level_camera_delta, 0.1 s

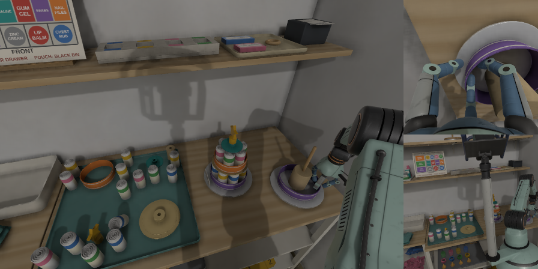R 513 683 510, -4 100 1, -95 -4 31, 30, tips 0 -24 147, 19 11 146, -20 12 146. Base. Camera 730, 0 63 78, 100 0 0

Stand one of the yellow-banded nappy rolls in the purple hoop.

R500500500500500500502t500500500i502501500m499500501
